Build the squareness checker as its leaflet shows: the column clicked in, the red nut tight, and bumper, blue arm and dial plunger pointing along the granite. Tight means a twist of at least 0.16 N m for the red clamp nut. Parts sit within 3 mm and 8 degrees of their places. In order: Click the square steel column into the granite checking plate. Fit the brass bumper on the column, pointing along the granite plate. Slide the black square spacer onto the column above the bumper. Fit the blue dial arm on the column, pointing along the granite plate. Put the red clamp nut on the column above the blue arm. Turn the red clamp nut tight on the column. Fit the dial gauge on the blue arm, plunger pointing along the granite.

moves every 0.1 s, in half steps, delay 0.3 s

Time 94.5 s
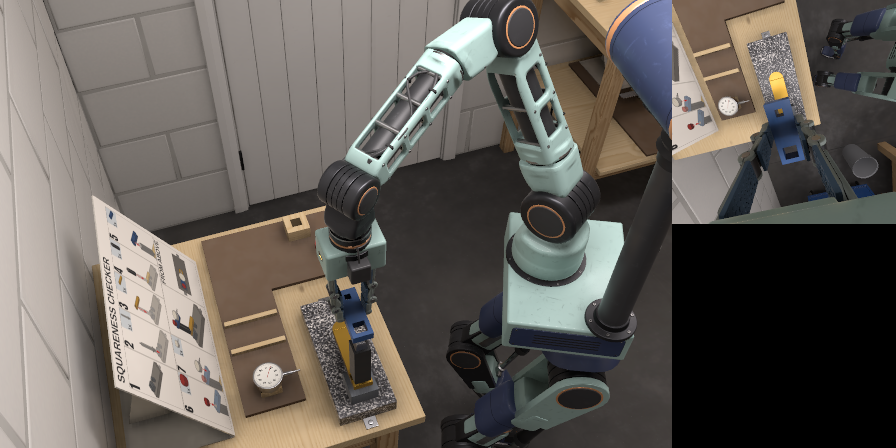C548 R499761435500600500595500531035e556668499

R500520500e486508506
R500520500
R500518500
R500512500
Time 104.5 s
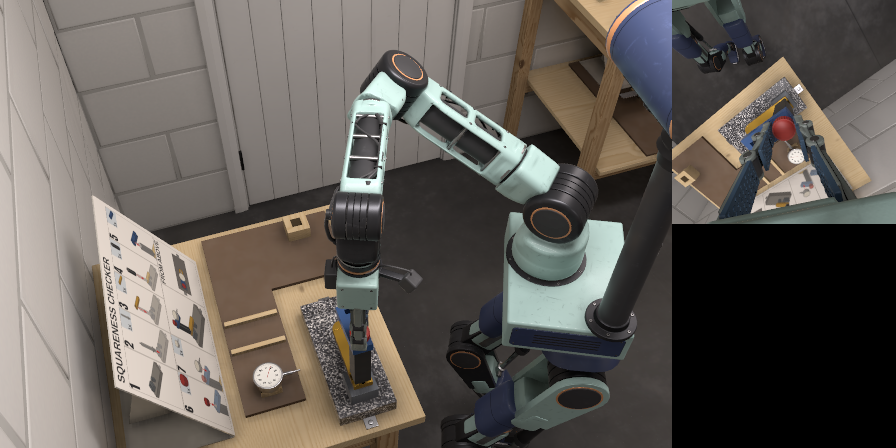C548 R502763426500600499492499400032e519706513

R499504501501610501500e534450495
R499504501501612501500
R499504501501610501500
R499504501500612503500e545446483
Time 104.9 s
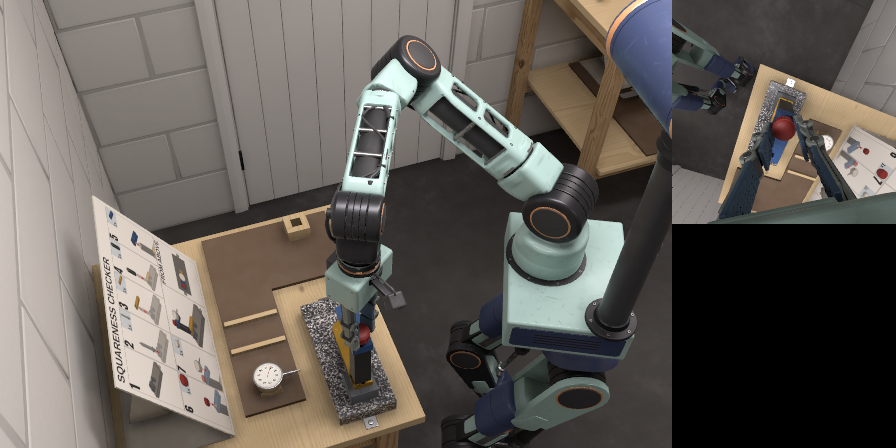C548 R502764426500600499426499433032e525696512

R499504501500614503500
R499504501501612501500e547450473
R500504503501612501500
R500504503501610501500e548454466
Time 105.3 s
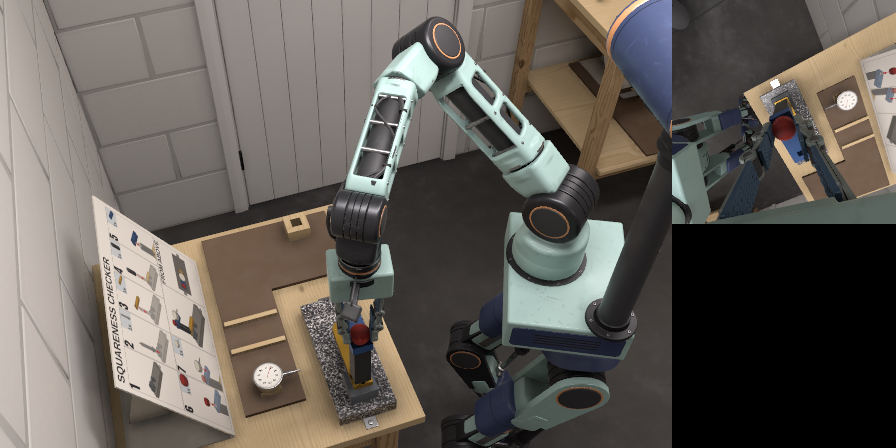C548 R502764426500600499400500499032e532687509

R500502503501612501500
R500502503501612501500e547460459
R500502503503612503500
R500502503501612501500e543468458
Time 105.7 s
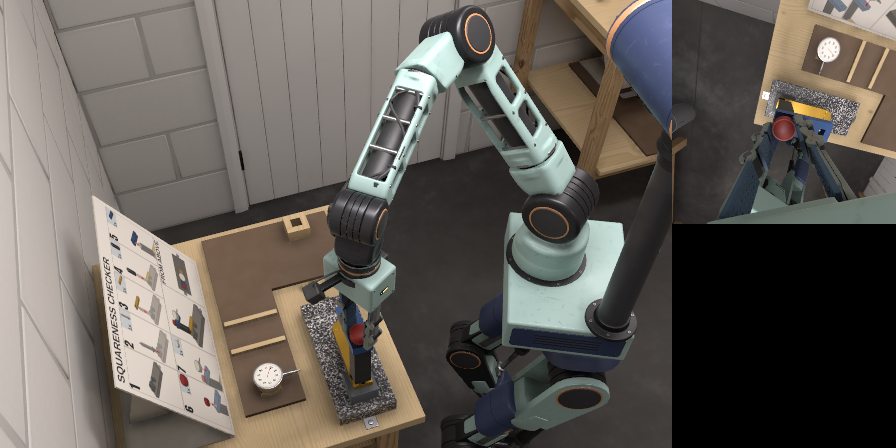C548 R502764426500600499440500580032e545675501

R500502503501614501500
R500502503501612501500
R500500503503610500500e530484465
R500500503503612500500
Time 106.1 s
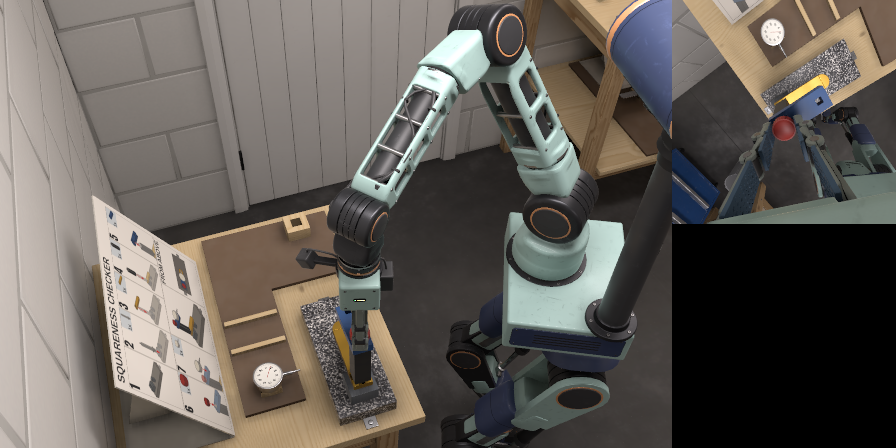C548 R502764426500600500521500598032e554668493

R500500503503610500500
R500500503503610500500e516494479
R500500503503610500500
R500500503503608500500
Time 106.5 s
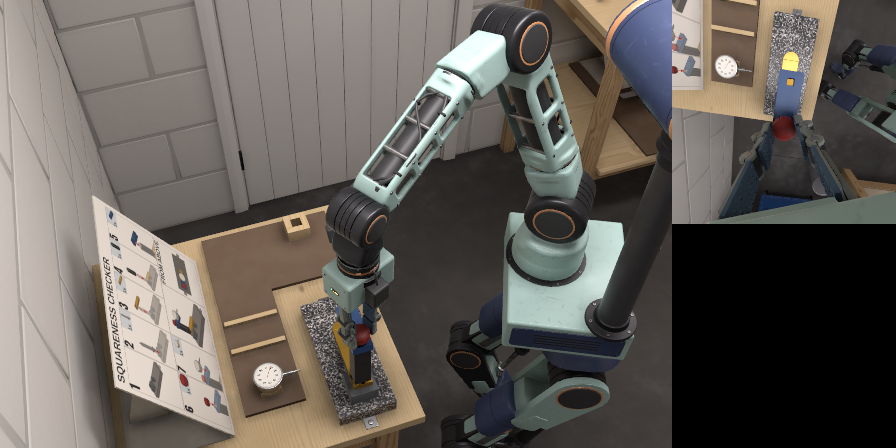C548 R502764426501600500586500551032e560665485

R501500501503604500500
R501500501500564500500
hold
hold
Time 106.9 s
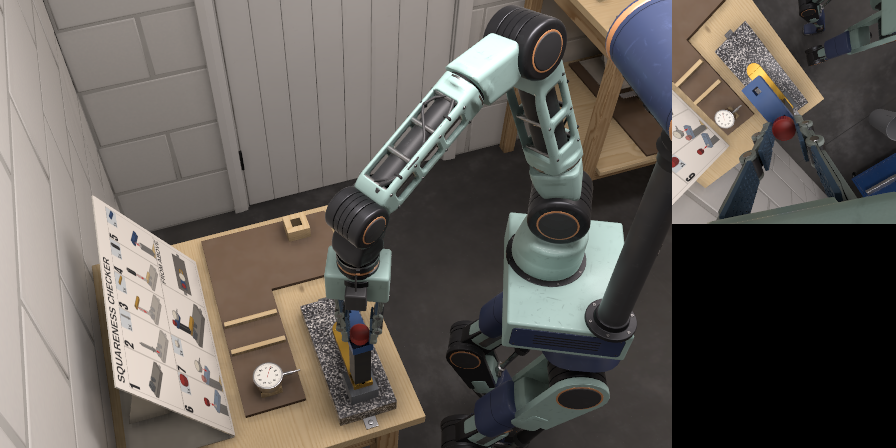C548 R502764426501600500596499471032e563663481

R500500503501500499500
hold
hold
R501500501500500500511
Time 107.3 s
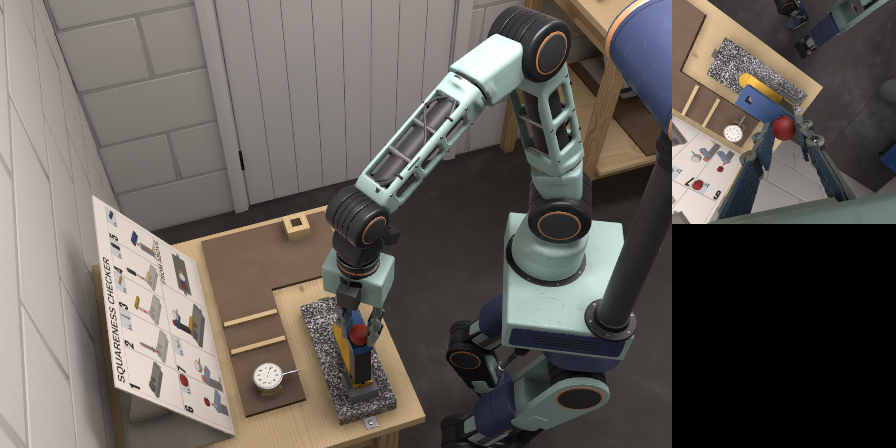C548 R502764426501600500593499462032e564663481

hold
hold
hold
R499500499501492499500
R500500500501452499500e487504510
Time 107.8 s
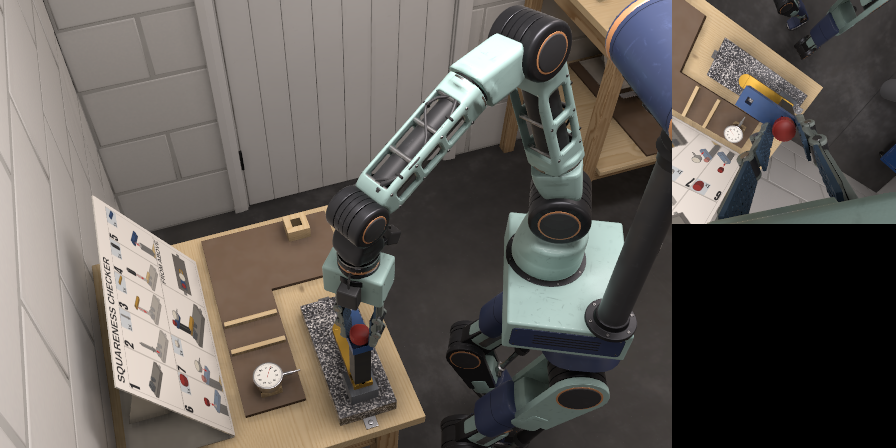C548 R503764426501600500592499462043e564663481

R500500500500412500500
R500500500500394500500e484504518
R500500500500390500500
R497500500500390500500
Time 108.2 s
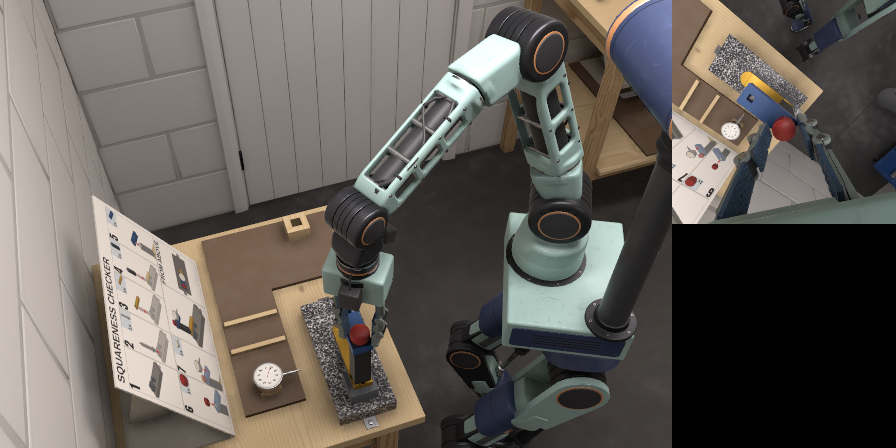C548 R502764426501600500599499486043e562664482

R500500500501390499500e477510525
R500502500501390499500
R499502501501390499500e470516532
R500500500499390499500
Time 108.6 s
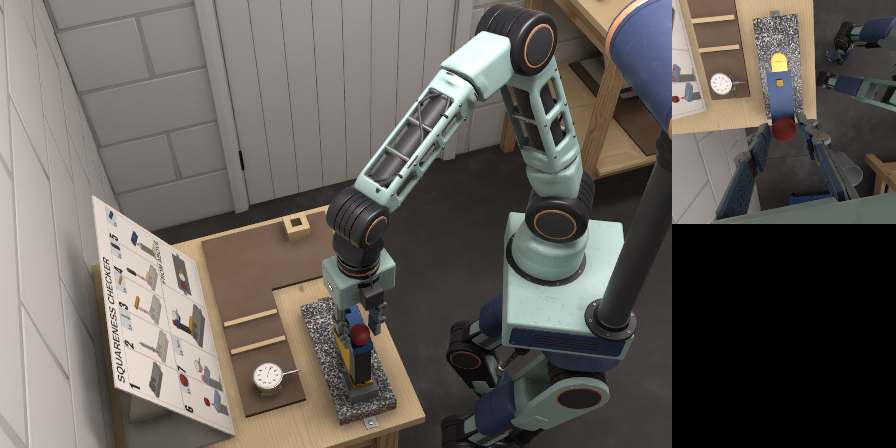C548 R502764426500600501583500555043e560665486

R500500500499390499500e464522538
R500502500501390499500
R500502500501390499500e455532539
R500500500501390499500
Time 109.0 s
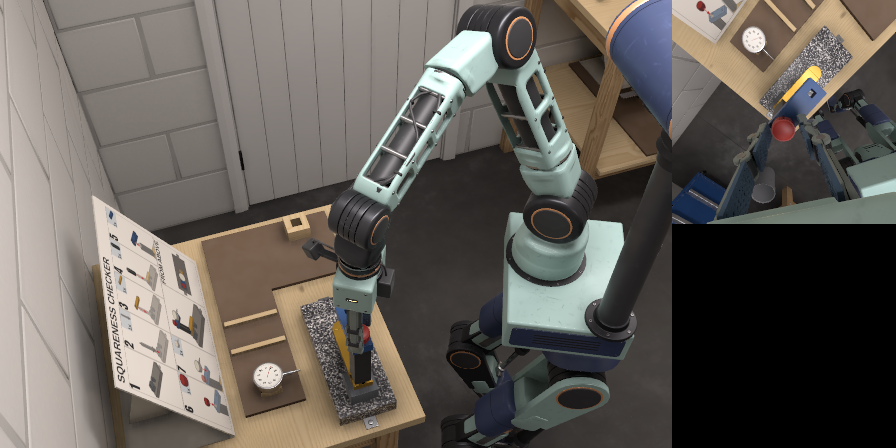C548 R502764426499600500505500600043e552669495

R500500500500390500500e452542539
R501502499500392500500
R500502500501388499500
R500502500501390499500e450552527
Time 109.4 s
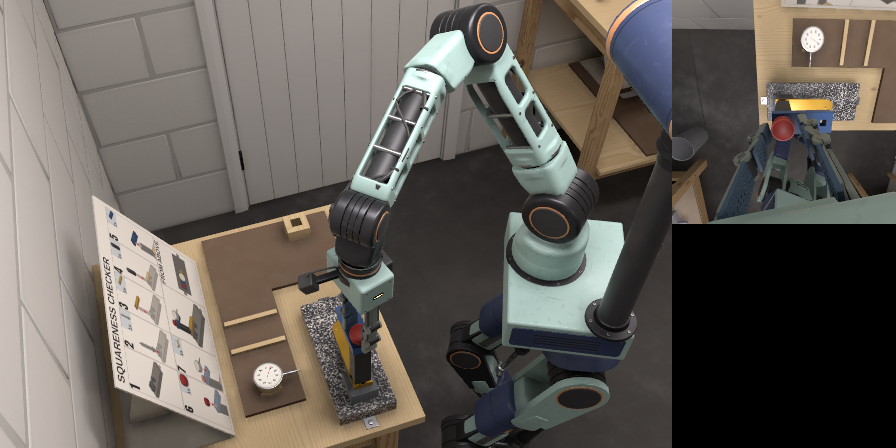C548 R502764426499600500429499571043e542677503

R501502499501390499500
R500502500501392499500e455552517
R500500500501390499500
R500500500501390499500e458554511
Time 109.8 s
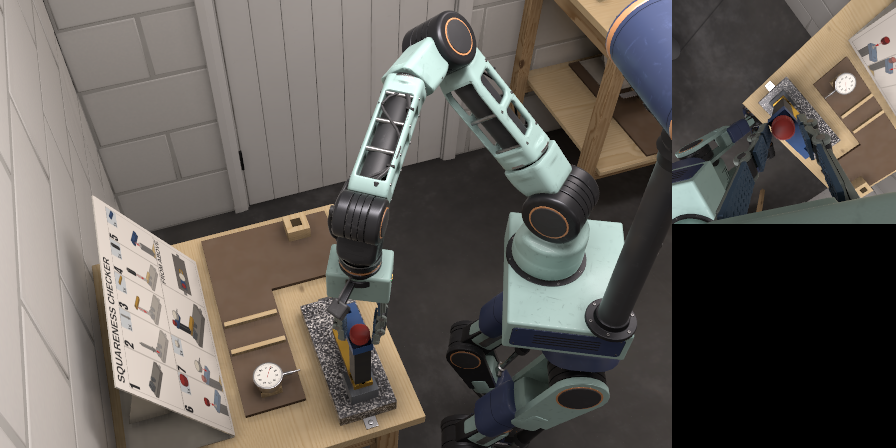C548 R502764426499600499400499504043e534685509

R500502500501392499500
R500502497500390500500e463554503
R500500500500398500500
R501500501501438499500
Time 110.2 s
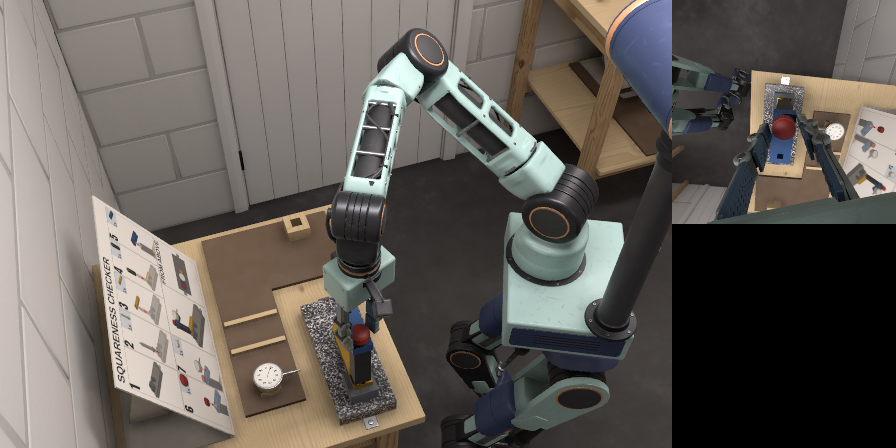C548 R502764426500600499437499422043e523699512

R500500500501478499500
hold
R500500500500500500460
R500500500500502500460
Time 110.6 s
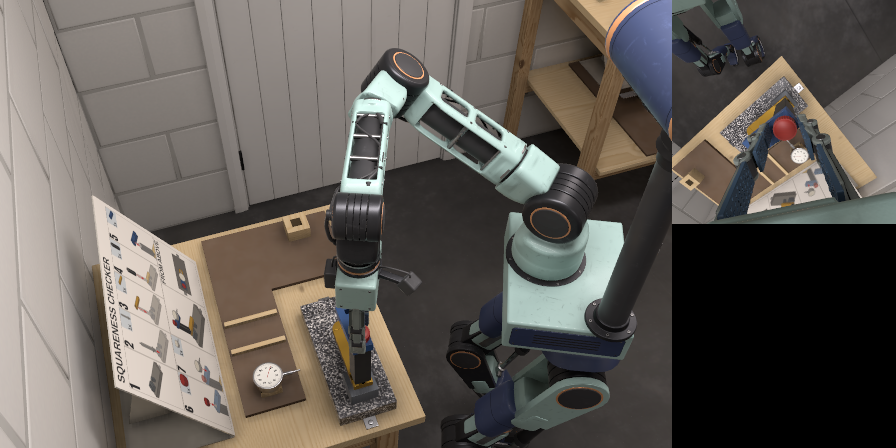C548 R502764426500600499492499400043e519706512

R500500500500502500460
R500500500500500500500
hold
hold
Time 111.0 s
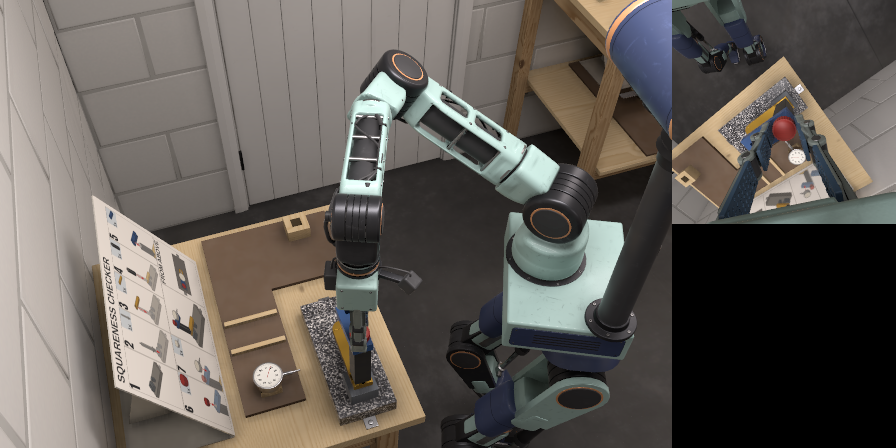C548 R502764426501600499492499400033e519705512

hold
hold
R500500500500546500500e511482503
R499500501499594501500
R500500503500610503500e535450499
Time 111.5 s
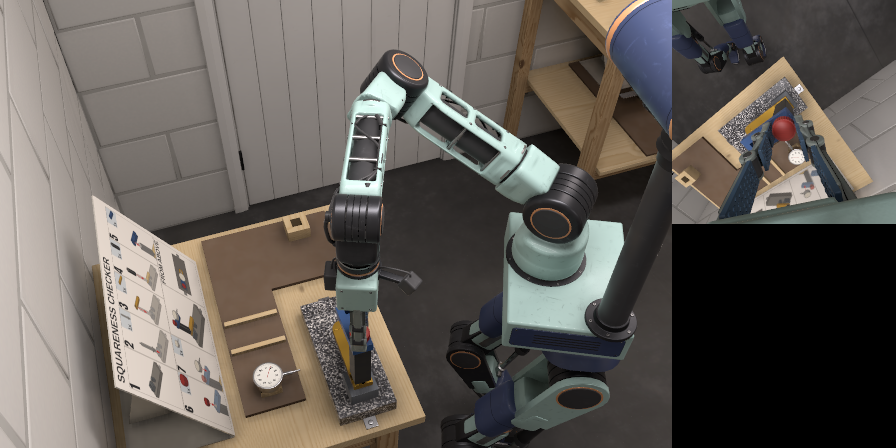C548 R502764426501600499492499400032e519705512

R499500501500610503500
R499500501500610503500e540448492
R499500501500612503500
R499500501500610503500
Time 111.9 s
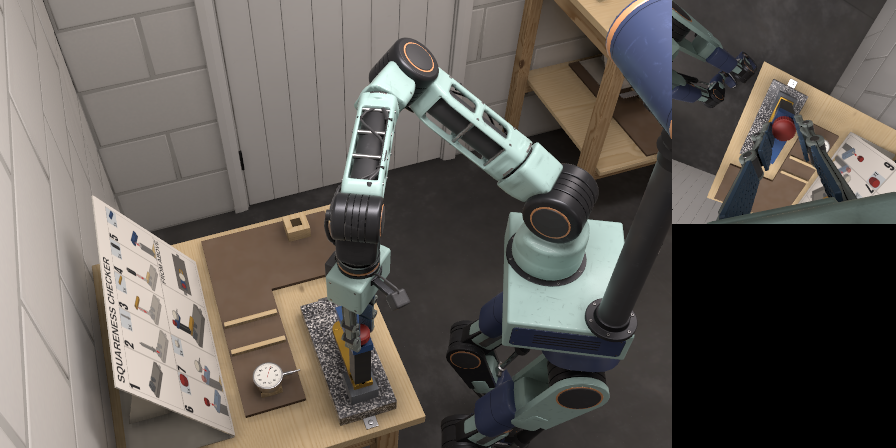C548 R502764426500600499441499419032e523699512

R499498501500612503500e547446479
R499498501500612503500
R499498501501610504500e550450471
R499498501503610503500
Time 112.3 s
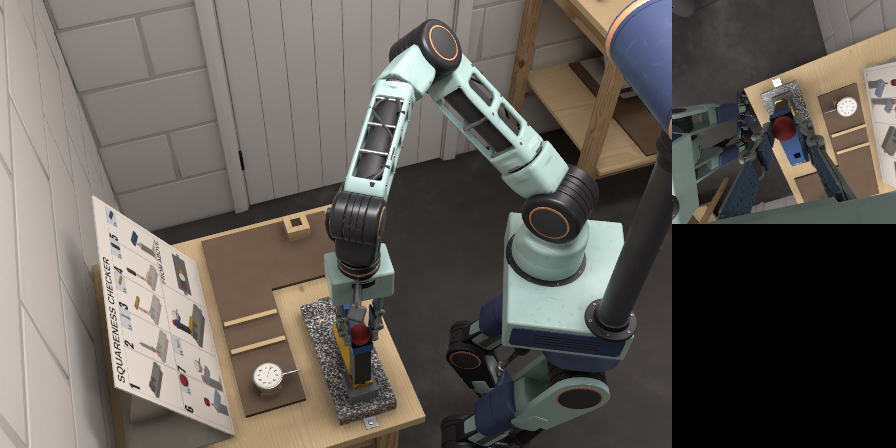C548 R502764426500600499400500500032e534684508

R500498503503612503500
R500498503503608503500e550458459
R500498503503604503500
R500496503503578503500
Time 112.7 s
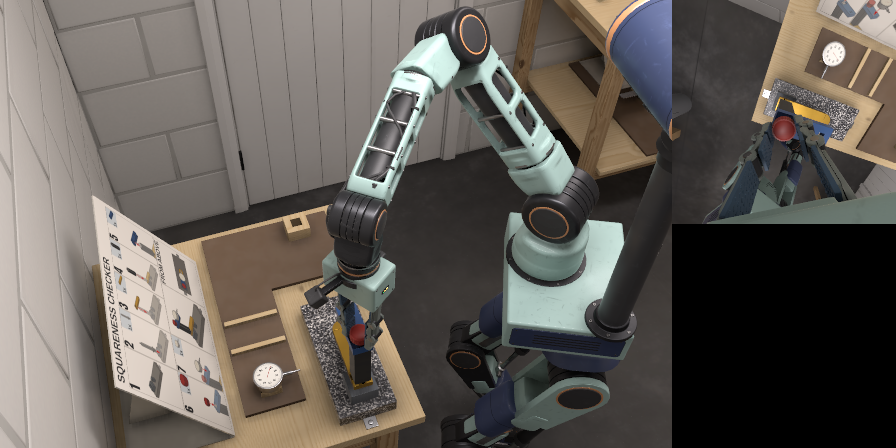C548 R502764426500600499426501567032e542677503

R500496503503552503500e520486480
R500496503503538503500
R500496503504536501500
R500496503503536500500
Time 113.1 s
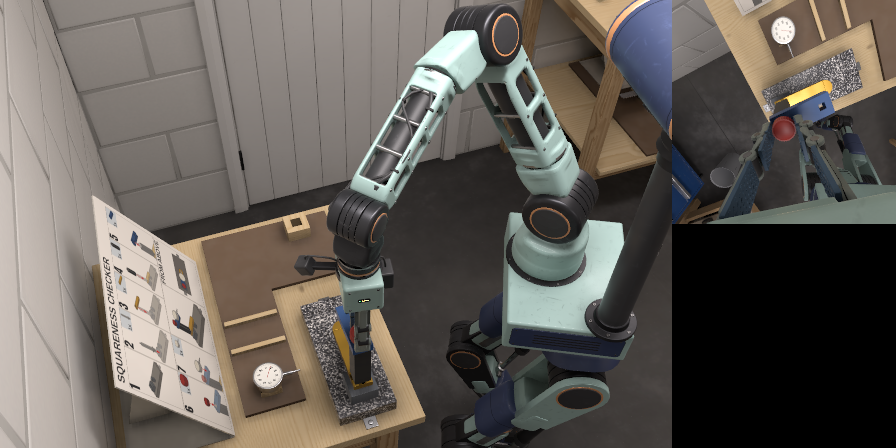C548 R502765426500600499495501600032e552669495

R500496503503540500500
R500496503503568500500
R500496503503594500500e523488469
R500496503503606500500
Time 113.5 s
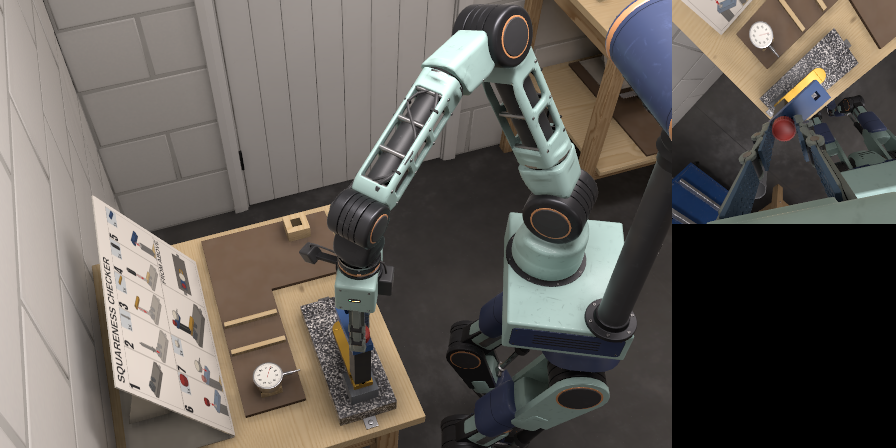C548 R502765426500600499519501598032e554668493

R500496503503608500500
R500496503503608500500e514492477
R500494503503608500500
R500494503501610499500
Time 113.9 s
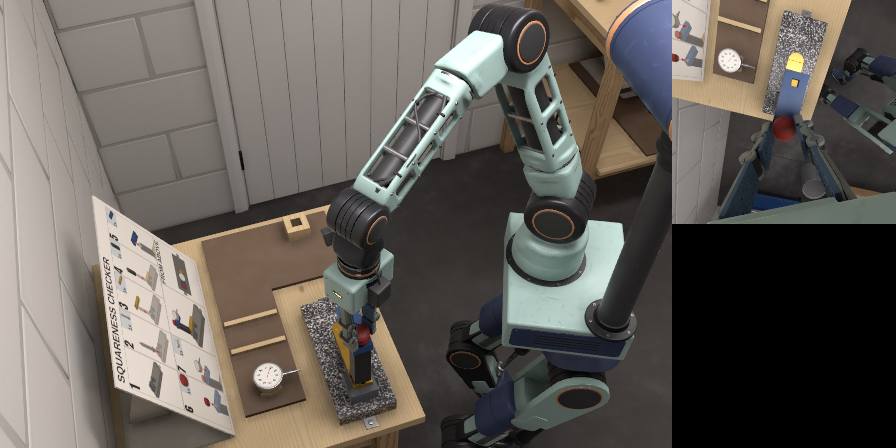C548 R502765426500600500575500567032e559665487

R500494503501604499500
R500494503501562499500
hold
hold
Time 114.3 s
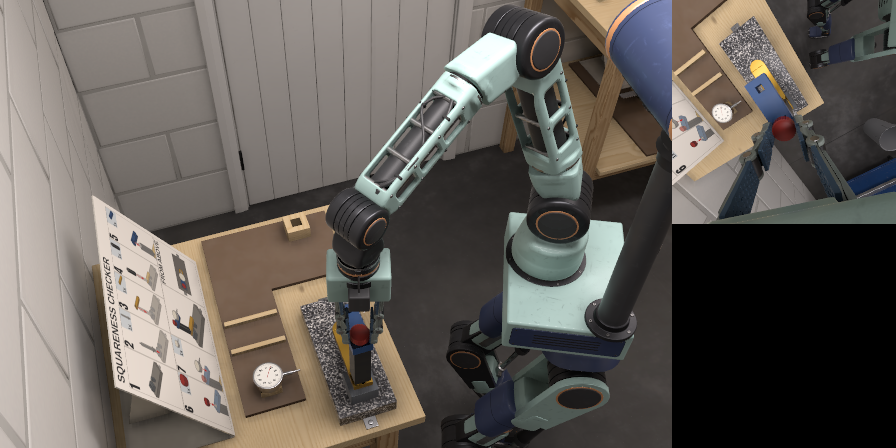C548 R502765426501600500598499480032e563663481

hold
R501500501500500500500
hold
hold
